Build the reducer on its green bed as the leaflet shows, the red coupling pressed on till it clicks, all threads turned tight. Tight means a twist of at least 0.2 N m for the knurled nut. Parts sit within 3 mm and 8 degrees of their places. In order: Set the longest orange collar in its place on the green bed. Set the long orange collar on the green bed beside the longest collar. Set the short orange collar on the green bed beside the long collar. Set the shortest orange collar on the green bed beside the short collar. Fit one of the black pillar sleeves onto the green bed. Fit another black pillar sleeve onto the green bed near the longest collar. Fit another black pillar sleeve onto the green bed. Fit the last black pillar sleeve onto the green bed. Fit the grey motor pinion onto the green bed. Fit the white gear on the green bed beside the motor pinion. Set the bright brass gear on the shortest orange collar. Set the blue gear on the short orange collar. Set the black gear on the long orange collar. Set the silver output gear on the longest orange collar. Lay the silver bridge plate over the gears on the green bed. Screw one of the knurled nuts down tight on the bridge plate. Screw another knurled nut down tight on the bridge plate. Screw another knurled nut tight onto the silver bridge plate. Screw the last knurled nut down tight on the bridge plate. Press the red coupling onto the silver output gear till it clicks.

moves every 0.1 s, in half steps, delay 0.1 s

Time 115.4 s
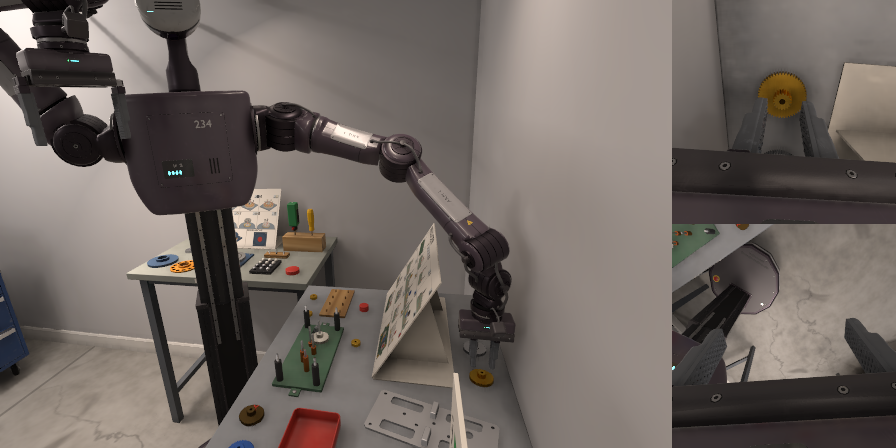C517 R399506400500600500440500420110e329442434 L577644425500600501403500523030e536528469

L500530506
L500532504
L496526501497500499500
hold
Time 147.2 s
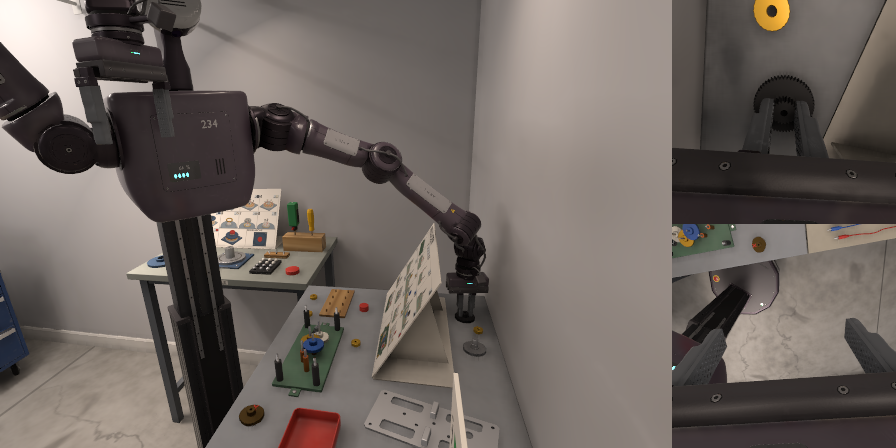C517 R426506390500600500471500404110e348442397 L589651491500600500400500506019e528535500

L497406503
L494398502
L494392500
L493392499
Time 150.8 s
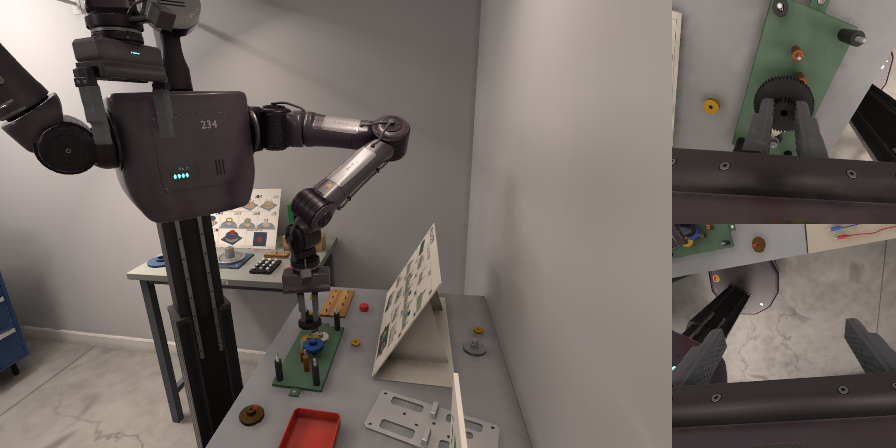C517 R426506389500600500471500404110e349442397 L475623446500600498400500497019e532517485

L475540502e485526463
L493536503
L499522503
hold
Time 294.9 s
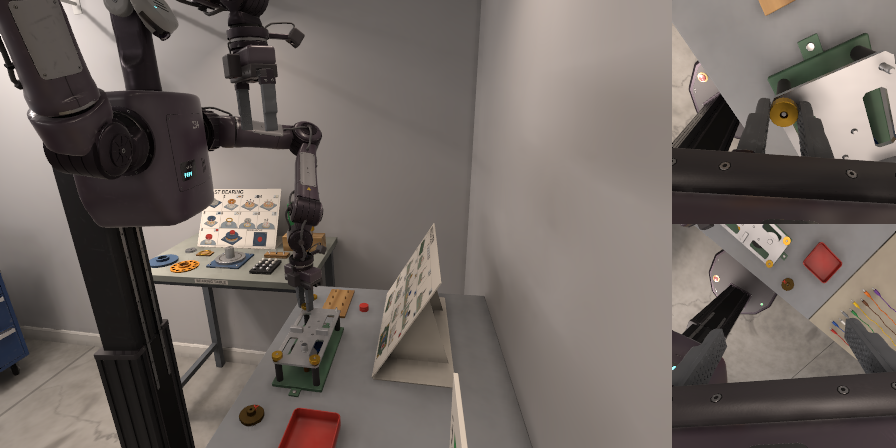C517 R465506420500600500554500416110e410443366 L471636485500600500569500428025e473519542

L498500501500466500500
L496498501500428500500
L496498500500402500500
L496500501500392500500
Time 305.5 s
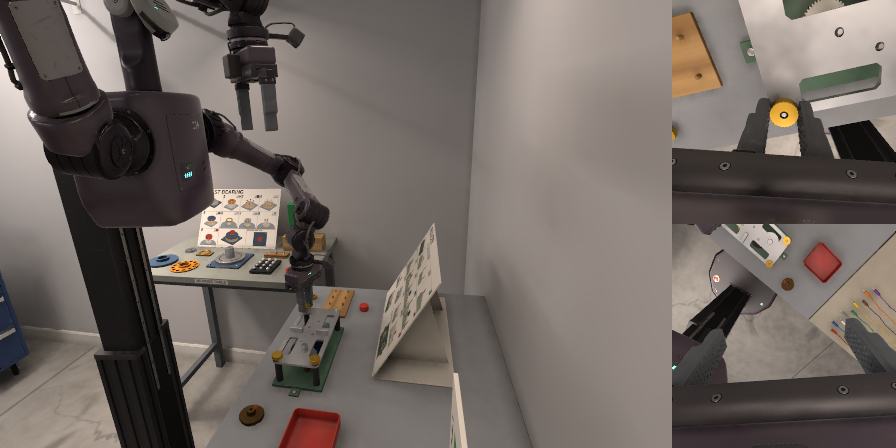C517 R465506420500600500554500416110e409443366 L471636485500600500446500416025e456546554

L498498501500608500500e519478494
L498498501500608500500
L498498501500608500500
L498498501500608500500
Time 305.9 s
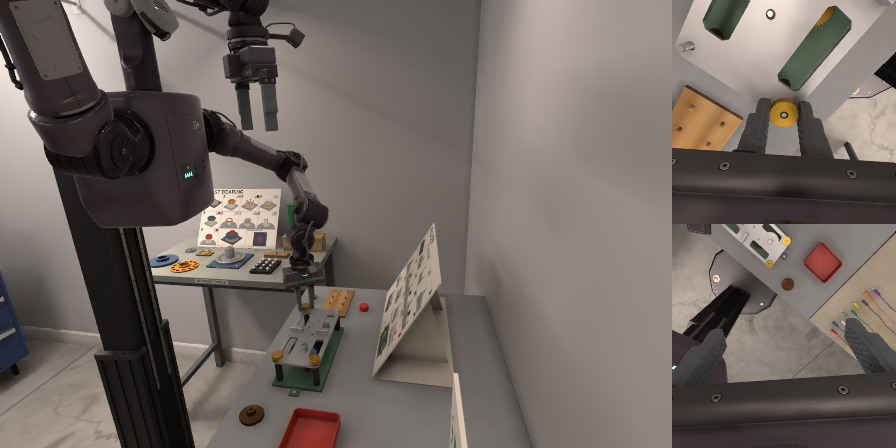C517 R465506420500600500554500416110e409443366 L471636485500600500405500467024e459542553

L498498501500608500500e519476493
L498498501500610500500
L498498501500610500500
L498498501500608500500
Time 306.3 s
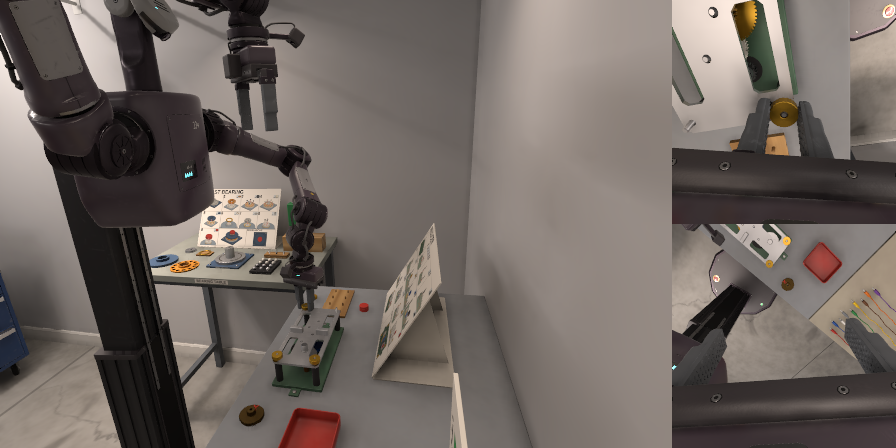C517 R465506420500600500554500416110e409443366 L471636485500600500418500557024e463537552

L498498501500608500500e517476489
L498498501501608502500
L498498501501608502500
L499498503500608500500
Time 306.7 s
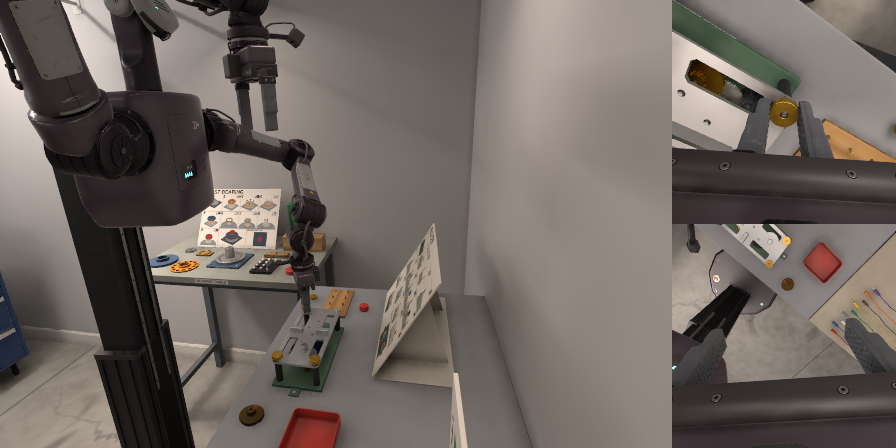C517 R465506420500600500554500416110e409443366 L471636485500600500486500599024e466532550

L499498503500610500500e516474487
L497498503500608500500
L497498503500610500500e519470482
L497498503500608500500
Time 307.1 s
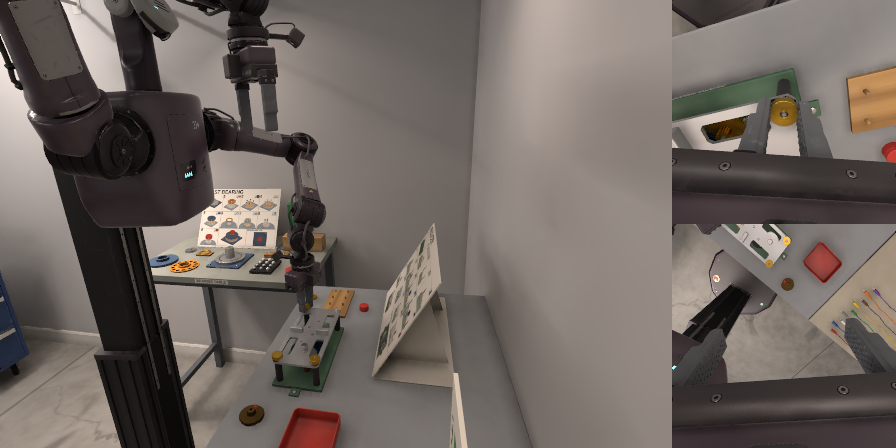C517 R465506420500600500554500416110e409443366 L471636484500600500562500579023e469527548

L500498500500458500500
hold
hold
L498500501
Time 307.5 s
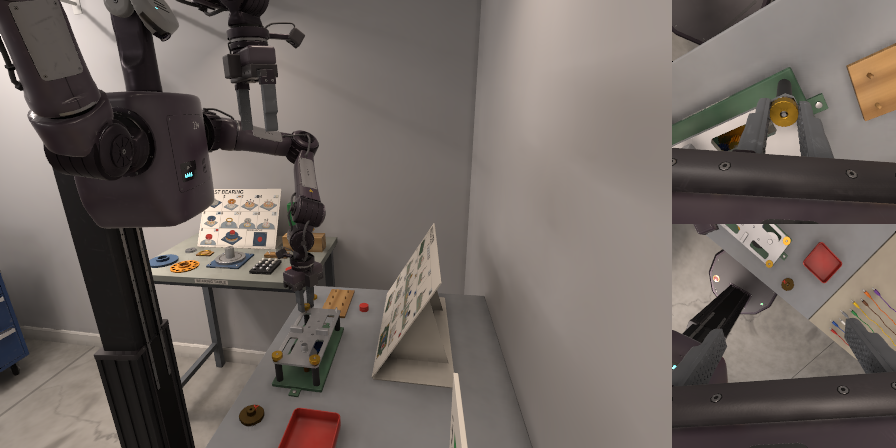C517 R465506420500600500554500416110e409443366 L471636485500600500565500576024e469527548

hold
L498500501500508500500
L498500501502522499500
L499500503502536499500
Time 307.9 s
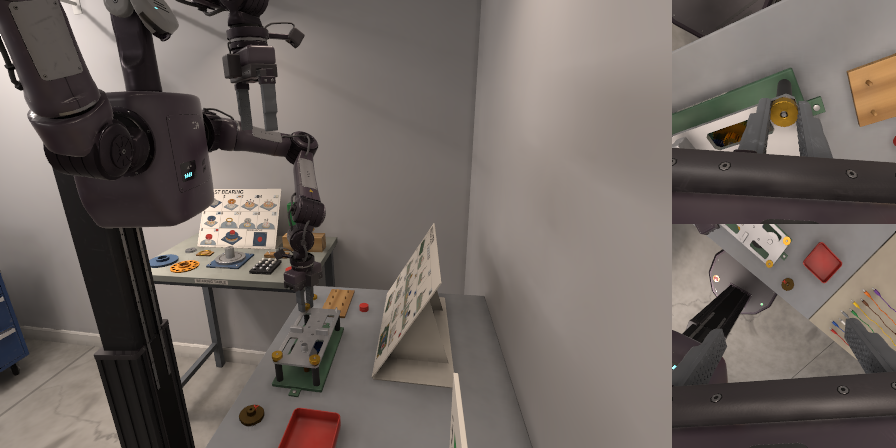C517 R465506420500600500554500416110e409443366 L471636485500600499564501577023e469527548

L499500503500540500500
L499500503500532500500
hold
L499500503499508498500
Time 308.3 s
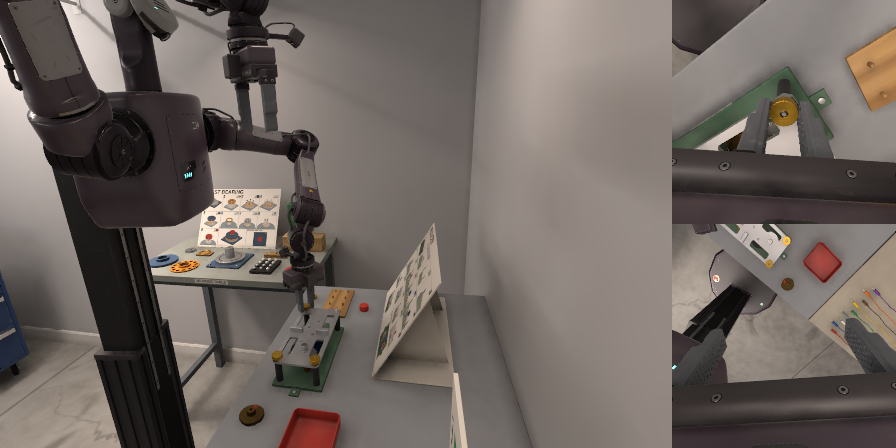C517 R465506419500600500554500416110e409443366 L471636484500600500580500561025e470526547

hold
hold
L499500503502504499510
hold
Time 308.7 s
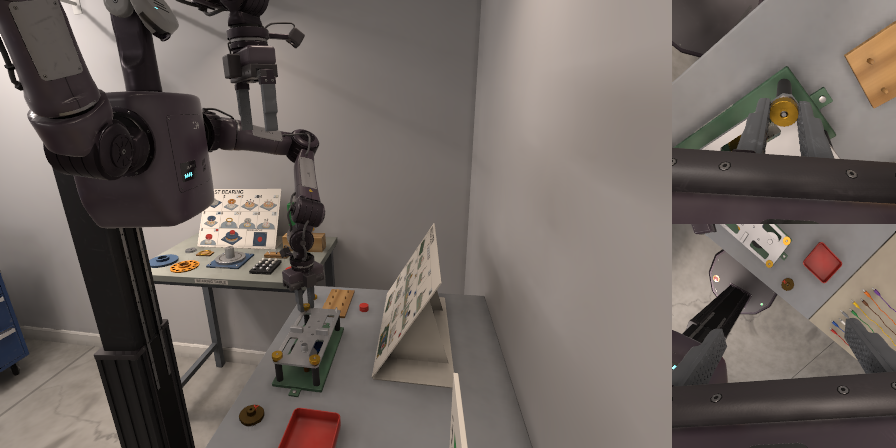C517 R465506420500600500554500416110e409443366 L471636484500600500581500559024e470526547

hold
hold
hold
L497498499
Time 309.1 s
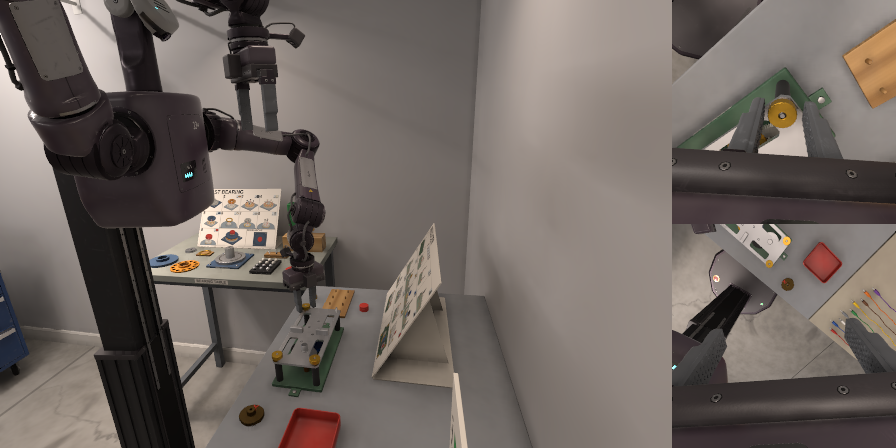C517 R465506420500600500554500416110e409443366 L471636485500600500581500558034e470526547

hold
hold
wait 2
L499466503500496500500
L498436505500492500505
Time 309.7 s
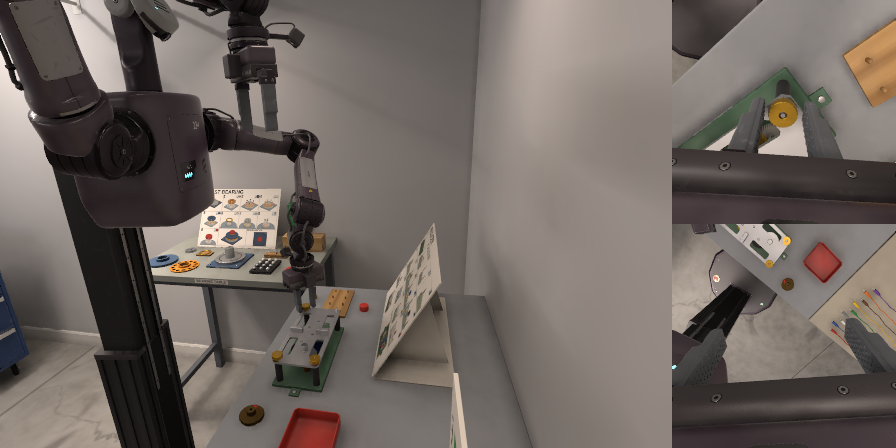C517 R465506420500600500554500416110e409443366 L471636485500600500582499558034e470526546

L500448515500480500500
L497474525500470500500
L497494529500464500500
L499504530500464500500
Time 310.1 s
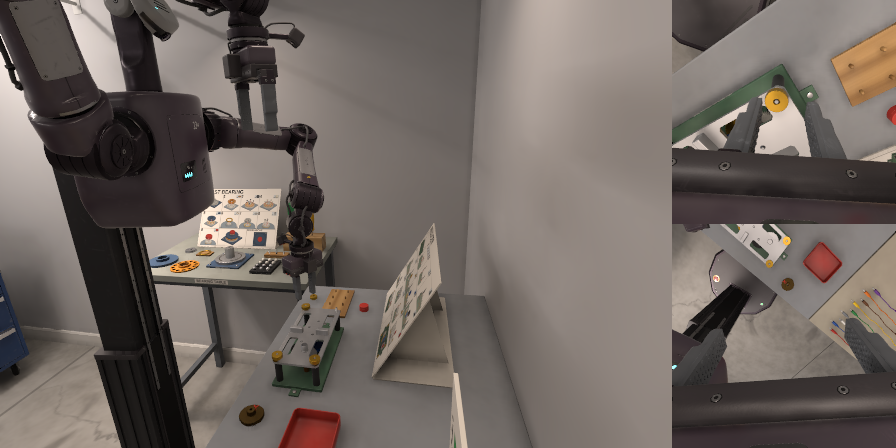C517 R465506420500600500554500416110e409443366 L471626488500600500573500569039e468521552

L500510528500464500500
L500510526500464500500
L499510529500464500500
L499510529500464500500e484500519
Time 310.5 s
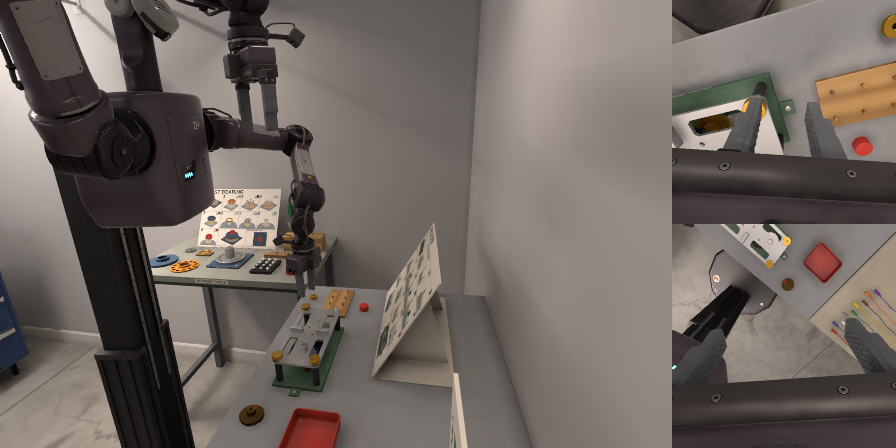C517 R465506420500600500554500416110e409443366 L472628494500600500551500586039e464522558

L498510527500464500500
L500510526500464500500
L499512529500464500500
L500510528500464500500
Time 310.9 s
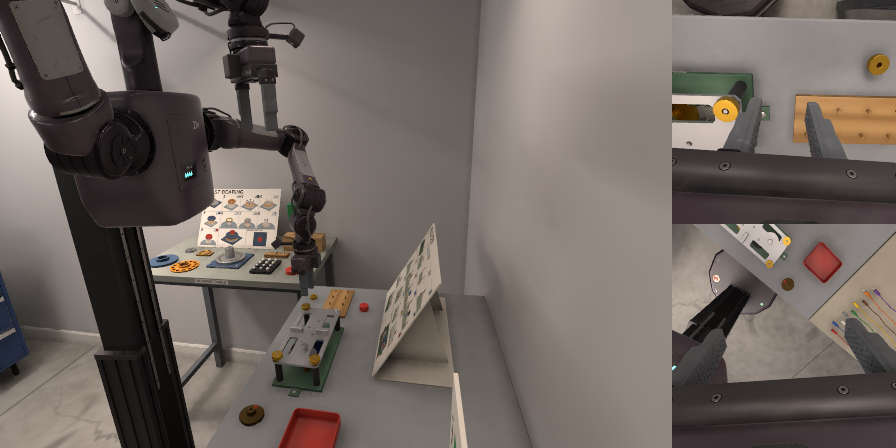C517 R465506420500600500554500416110e409443366 L472631500500600500525500597039e460522563

L499510529500464500500
L499510529500464500500
L498510527500464500500
L500510526502464499500
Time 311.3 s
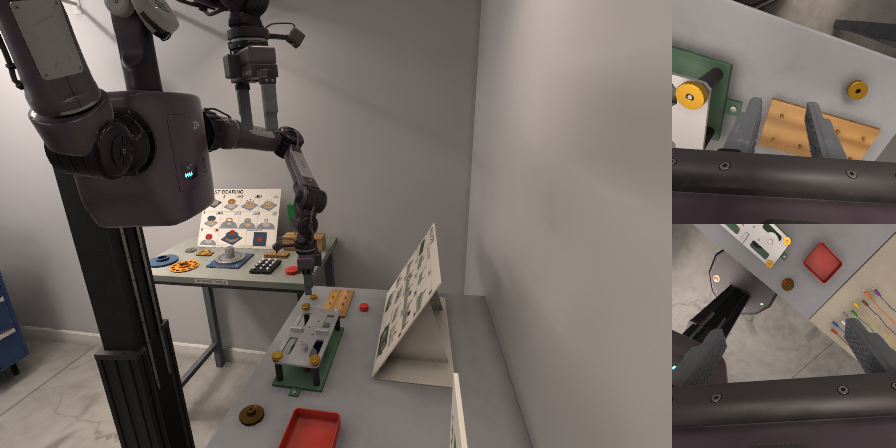C517 R465506420500600500554500416110e410443366 L472633506500600500501500600039e455523568

L500510526502464499500
L500510526500464500500
L500510528500464500500
L498510527500464500500
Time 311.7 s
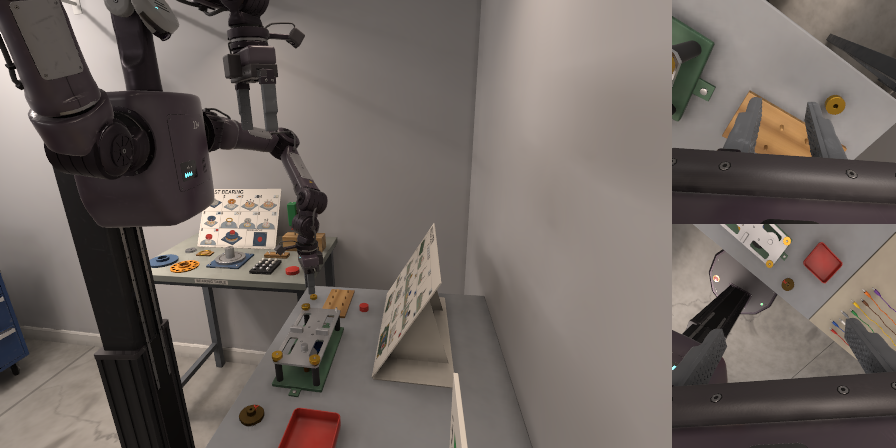C517 R465506420500600500554500416110e410443366 L472636513500600500469500595039e451524571

L498510527500464500500e487496512
L500510526500464500500
L500510526500464500500
L498510527500464500500
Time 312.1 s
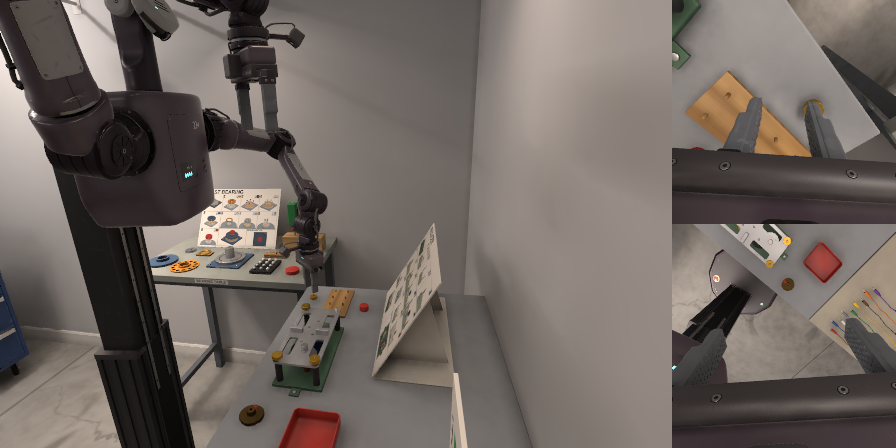C517 R465506420500600500554500416110e410443366 L473638519500600500444500583039e447524574

L498508527502464499500
L500508526502464499500
L500510526499464498500
L497512525500466500500
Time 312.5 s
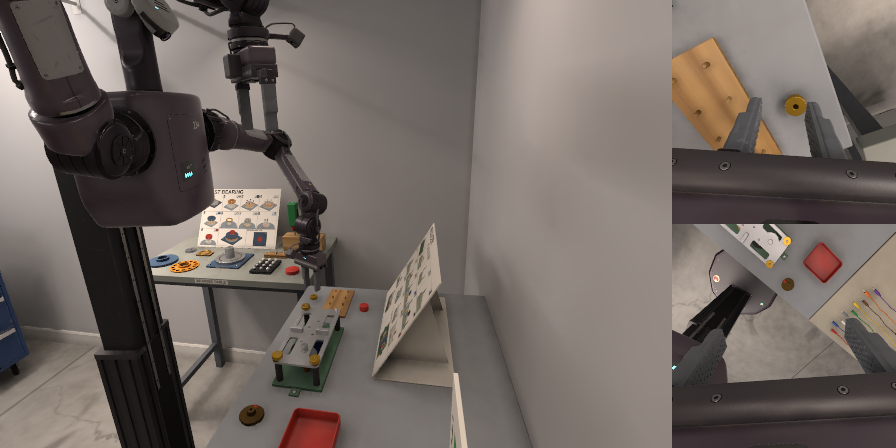C517 R465506420500600500554500416110e410443366 L473640525500600500426500567039e444525576

L499518520500476500500
L500524511500484500500
L498516505
hold
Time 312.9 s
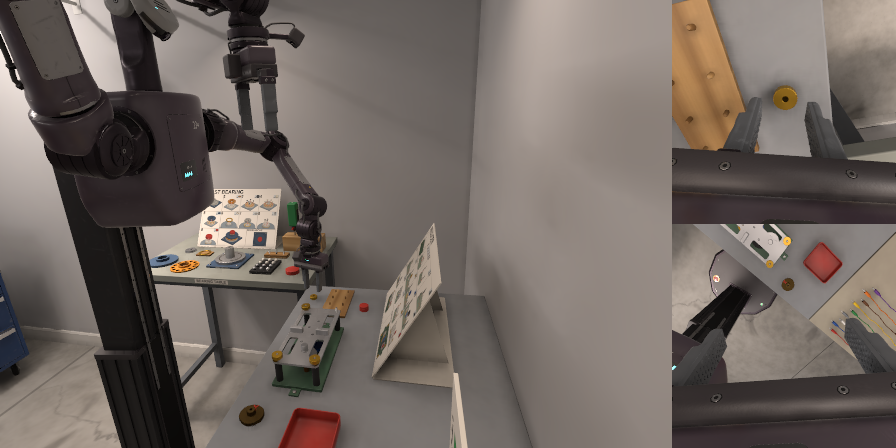C517 R465506420500600500554500416110e410443366 L473644530500600499413500549039e442526577

hold
L497498497
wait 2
L499498496
L498498494
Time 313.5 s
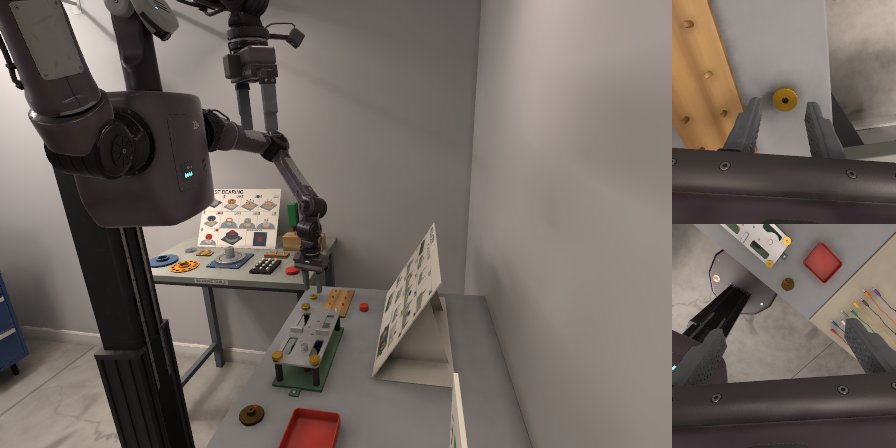C517 R465506420500600500554500416110e410443366 L473646530500600499412500547039e442526577

hold
hold
hold
L496516501
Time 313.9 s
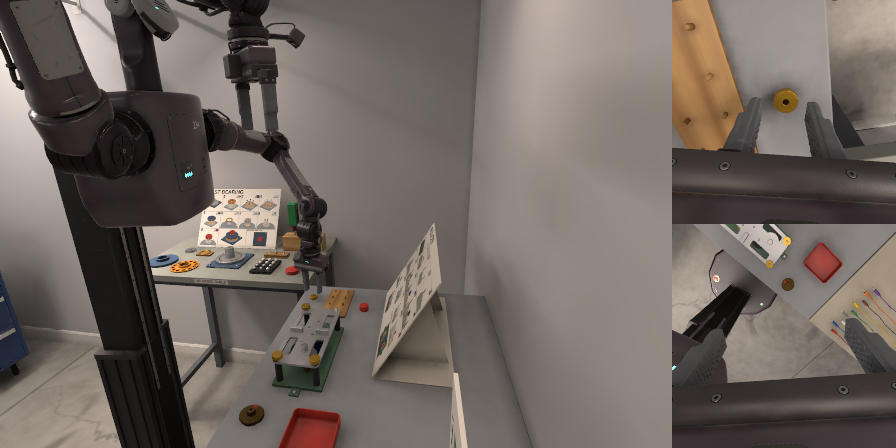C517 R465506420500600500554500416110e410443366 L473646530500600499412500547039e442526577

L497532503
L496534501
L498526501
L499514498
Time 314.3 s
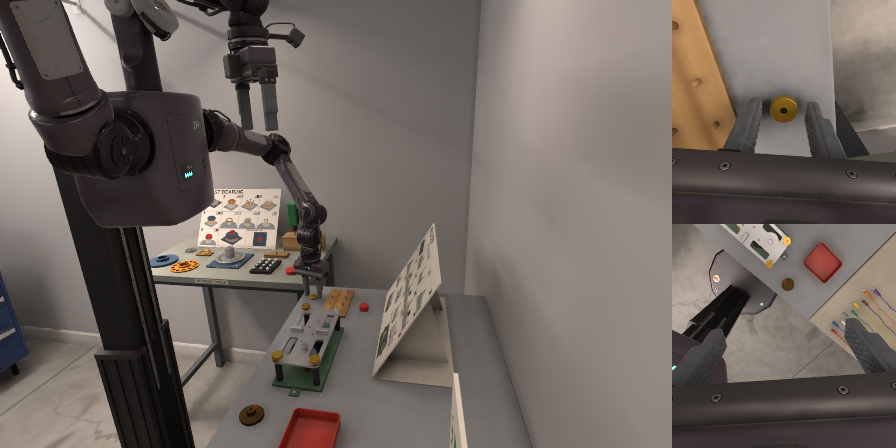C517 R465506420500600500554500416110e410443366 L473652530499600499412500547039e443529575

L497502499
hold
L497498499502498499461
hold
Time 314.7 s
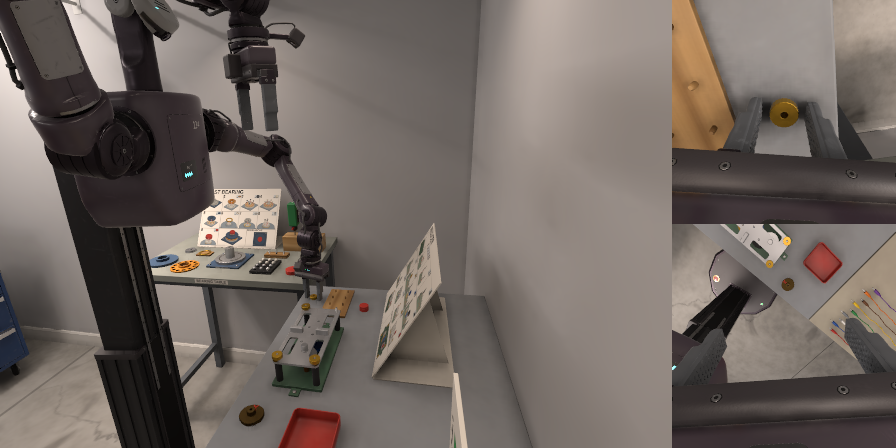C517 R465506420500600500554500416110e410443366 L473653530500600500412500547039e443530575

hold
hold
hold
hold
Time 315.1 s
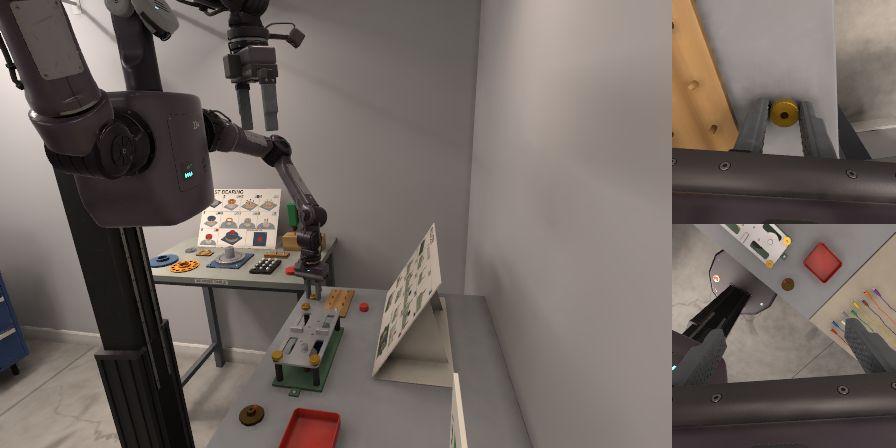C517 R465506420500600500554500416110e410443366 L473653530500600500411500546028e444530574

hold
hold
L502472488499496498500e503486503
L508450477500488500500
L515454462500476500500
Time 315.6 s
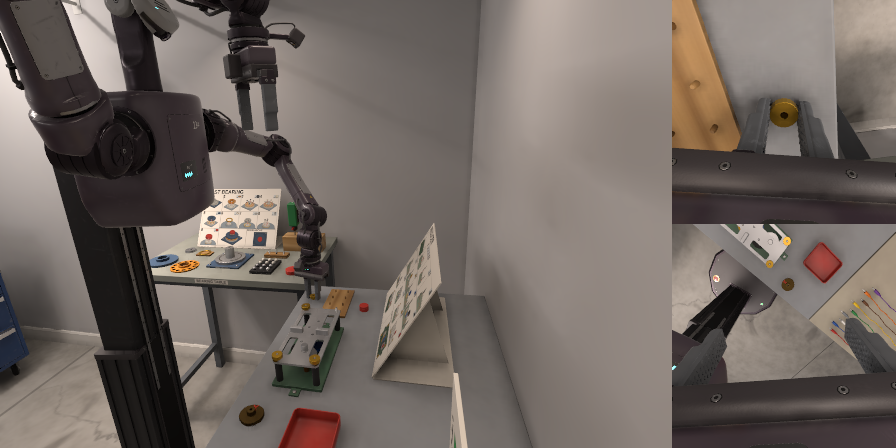C517 R465506420500600500554500416110e410443366 L473651529500600500411500545025e444529575

L519466445500468500500
L523472439500466500500
L525474438500464500500
L525476438500464500500
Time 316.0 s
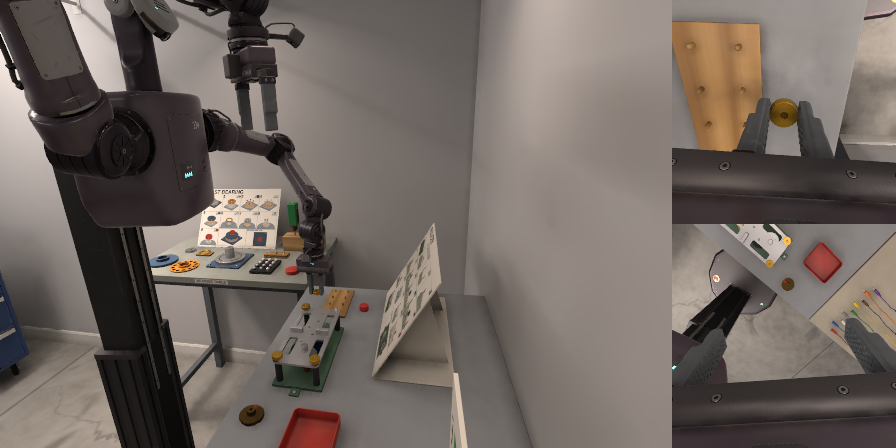C517 R465506420500600500554500416110e410443366 L477643519500600499403500525025e448529572

L523476439502466499500
L521474440502466499500
L521474440500464500500e538508456
L523474439500464500500
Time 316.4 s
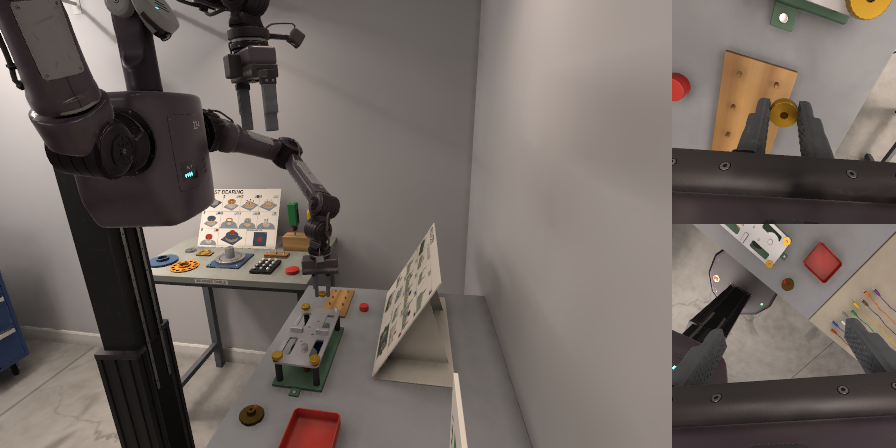C517 R465506420500600500554500416110e409443366 L483638506500600500400500498025e455532565

L523474439500464500500
L523474439500464500500
L521476440500466500500
L522476442500466500500
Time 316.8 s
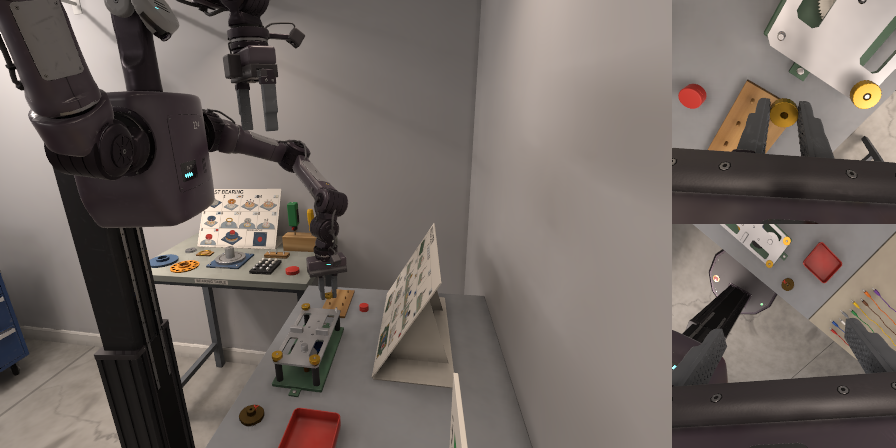C517 R465506420500600500554500416110e409443366 L488633494500600500403500474025e462534555

L521478444500468500500
L515494457500476500500
L507508475500484500500
L503508490
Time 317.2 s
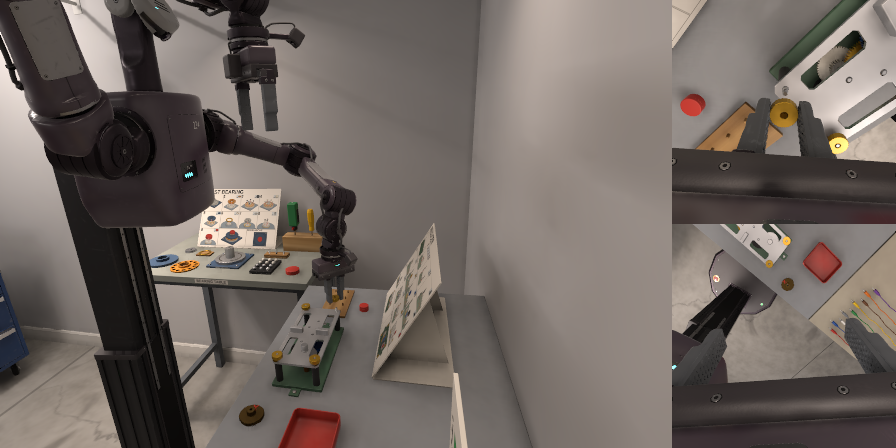C517 R465506420500600500554500416110e409443366 L493629480500600500413500450025e467536545

L499502498
L498500501499500498500
hold
hold
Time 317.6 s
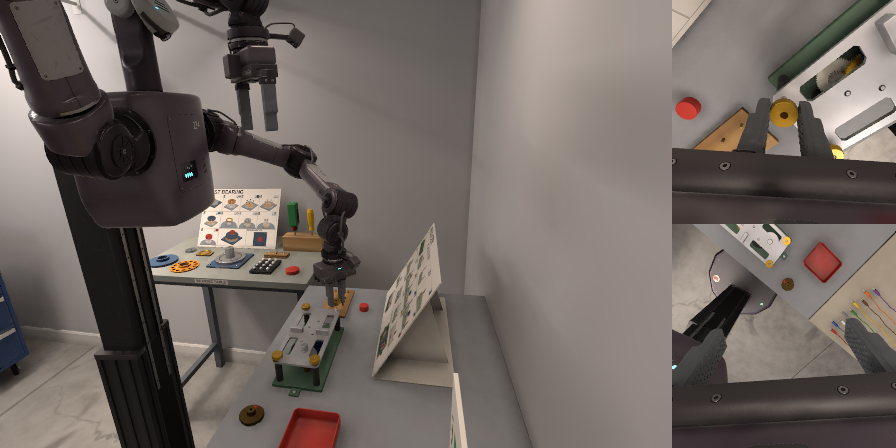C517 R465506420500600500554500416110e409443366 L494630479500600500415500447025e468537544

L498498501
hold
L499498503
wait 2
L498498501
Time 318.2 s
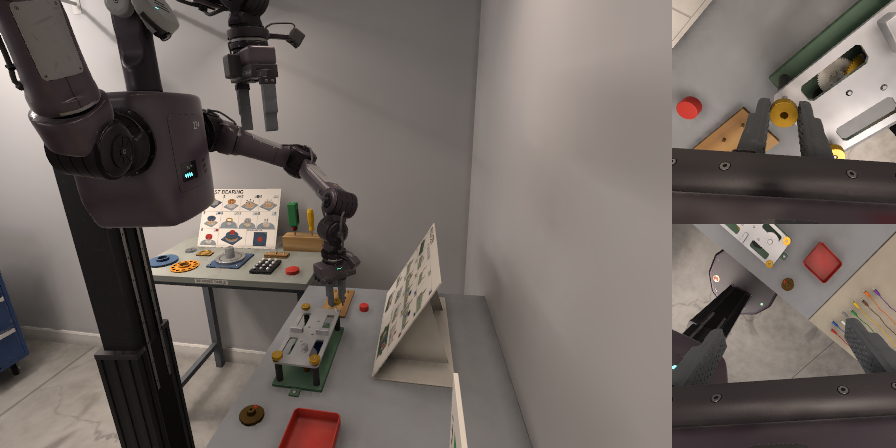C517 R465506420500600500554500416110e409443366 L494630479500600500415500447025e467537544

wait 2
L498500501
L498506501
L497510499
L497510499
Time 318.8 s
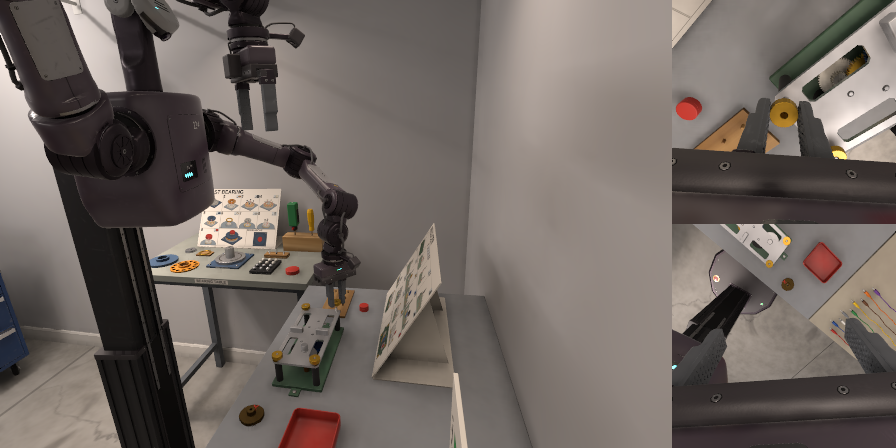C517 R465506420500600500554500416110e409443366 L494631480500600500415500447025e467537544

L498508501
L498508501
L496508501
hold
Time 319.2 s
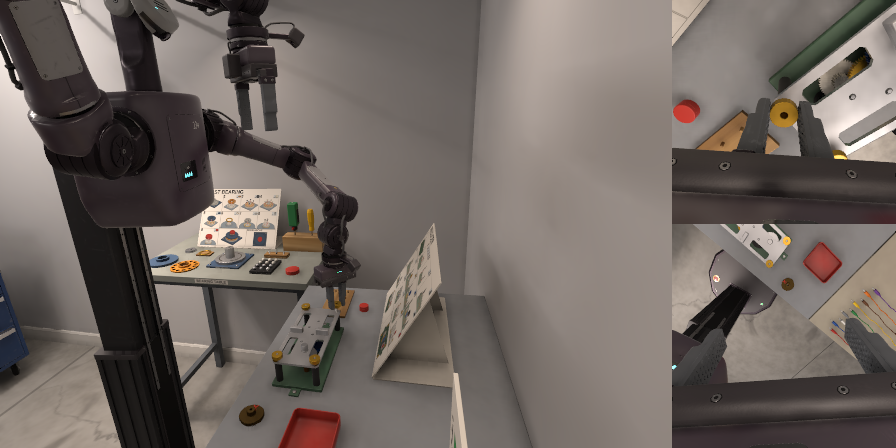C517 R464506420500600500554500416110e409443366 L494633479500600500415500447025e467538543

hold
hold
L496512501501500502504
L496516501
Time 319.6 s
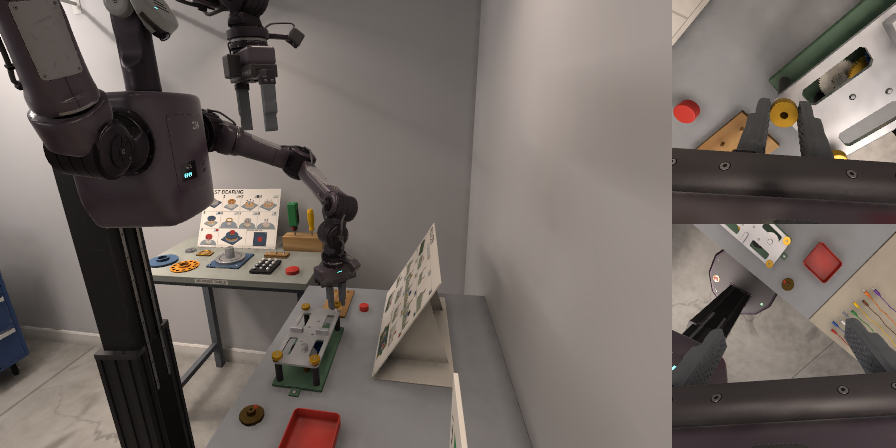C517 R465506420500600500554500416110e410443366 L494633479500600500415500447025e467538543

L496518501500510500500
L496520501500522500500
L496518501500528500500e504496494
L494514502500536500500e506492493
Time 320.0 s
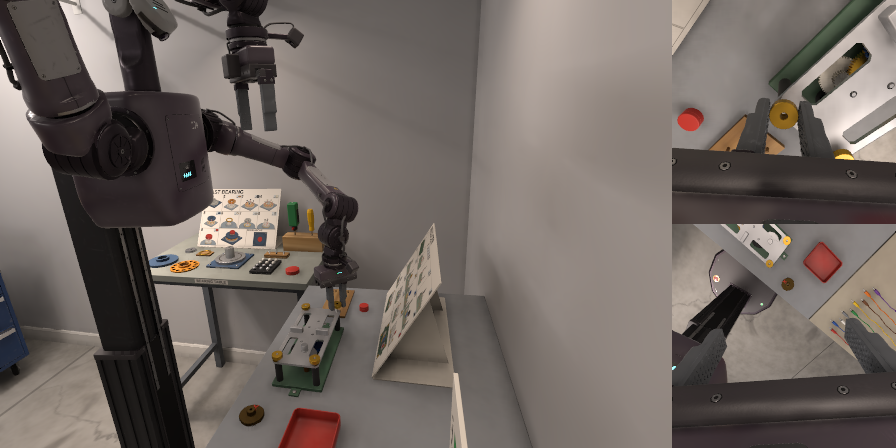C517 R464506420500600500554500416110e410443366 L494633479500600500410500456025e468538543

L495514504500566500500e508490493
L495512504500594500500e511484491
L498500501500606500500e515474490
L498498501499608498500
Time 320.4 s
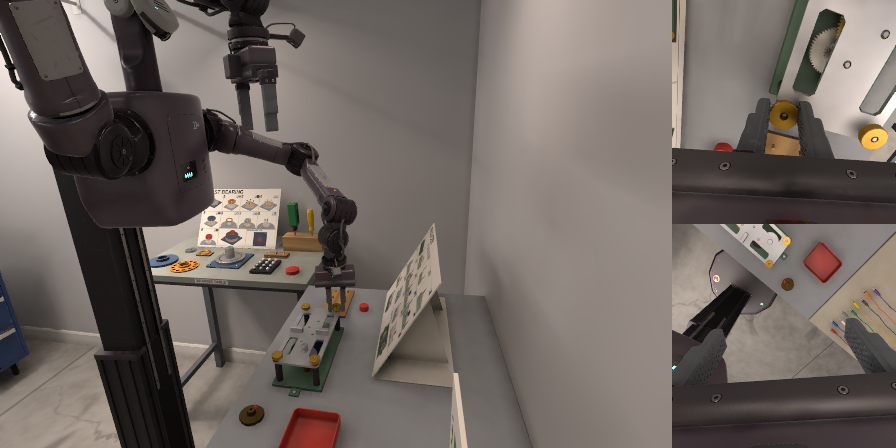C517 R465506420500600500554500416110e410443366 L493635479499600499401500510025e469535542

L499498503499608498500
L499498503501608497500
L499498503502610499500e517468482
L501498502500610500500
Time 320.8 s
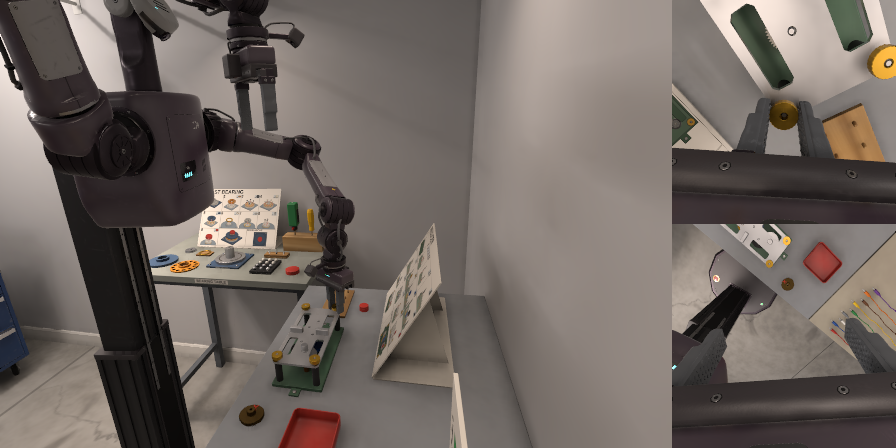C517 R465506420500600500554500416110e409443366 L493635479500600500441500580025e472529540

L501498502500608500500
L501496502499608498500
L501496502499608498500e513466480
L501498502499608498500
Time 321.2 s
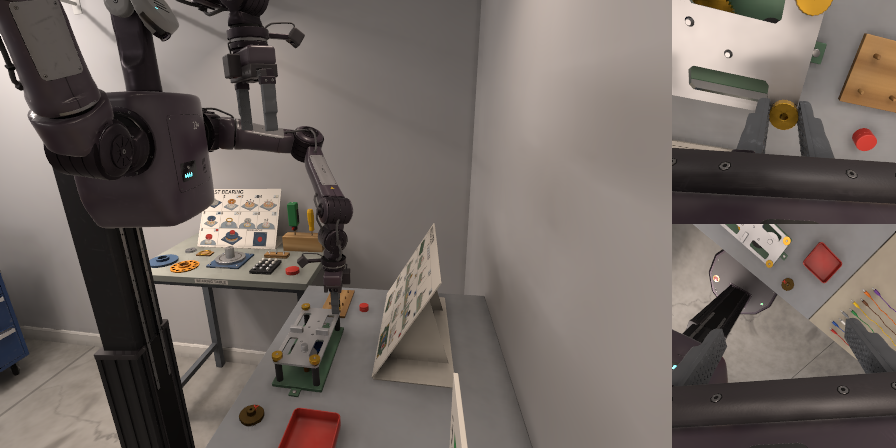C517 R465506420500600500554500416110e409443366 L493635480500600500520500598025e475523537

L501498502500608500500e506482489
L500498500500608500500e501498497
L501498502500608500500e501496497
L501498502498608501500e500498500
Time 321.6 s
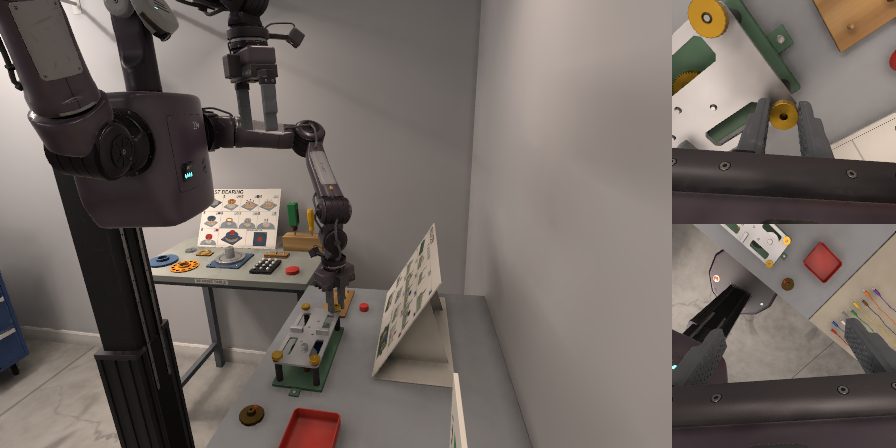C517 R465506420500600500554500416110e409443366 L493635480500600500585500552025e476518534

L500498500498608501500e499502503
L500498500499608498500e499506498
L500500500499610498500e499504498
L500500500500604500510
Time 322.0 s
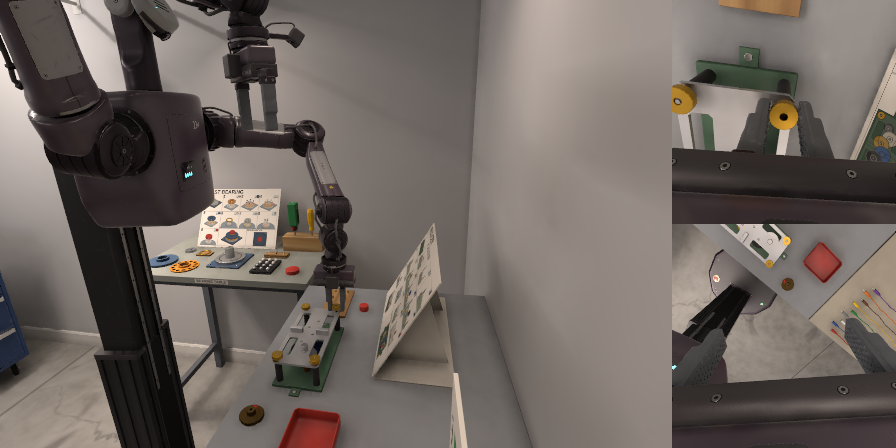C517 R465506420500600500554500416110e409443366 L493635480500600500596500472025e476518535

L500500500500576500507
L500498500500540500500
L497498499500498500500
L496500500500462500500
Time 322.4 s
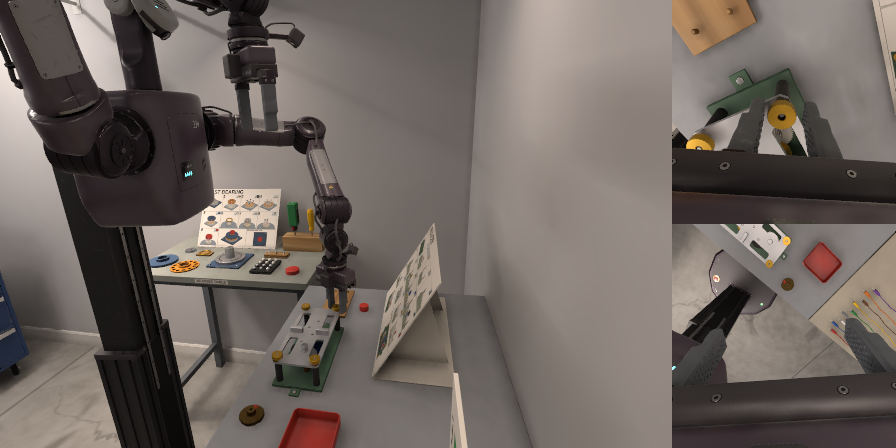C517 R465506420500600500554500416110e410443366 L494635480500600500573500432035e477516533

L496500501500428500500
L496498501500404500500
L496498501500394500500
L498500501502390499500
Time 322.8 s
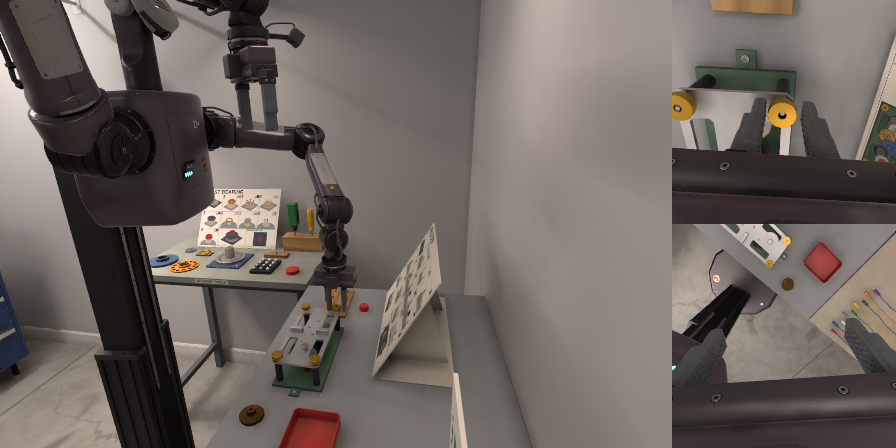C517 R465506420500600500554500416110e410443366 L494635480500600500597500474032e476520536

L498500501502390499500
L497498499500392500500
L497498499500390500500
L498500501502390499500
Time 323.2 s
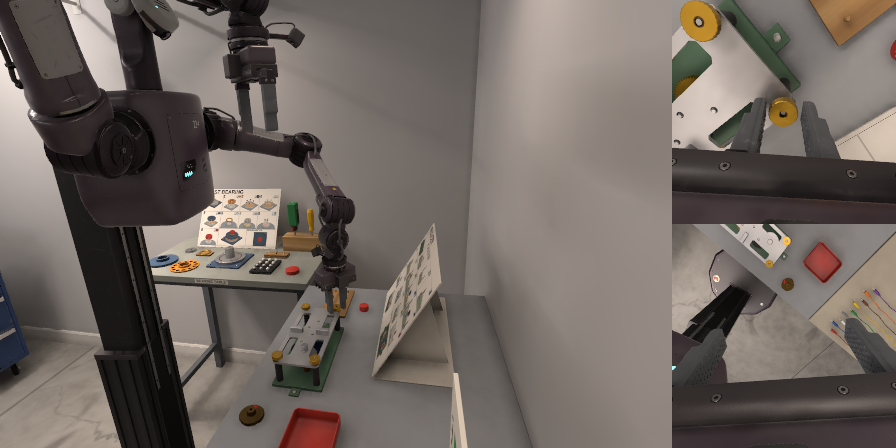C517 R465506420500600500554500416110e410443366 L494635479499600500578501563032e473527539

L498500501501392497500
L498498501499392498500
L496498501500390500500e491522504
L498500501500390500500
